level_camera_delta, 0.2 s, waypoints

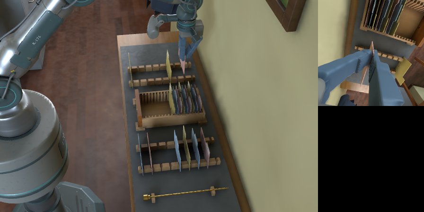R 100 847 1059, -1 100 1, -99 0 -13, 1. Base. Camera 1041, 0 73 69, 100 -1 0

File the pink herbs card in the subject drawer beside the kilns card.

R460469410498500501499
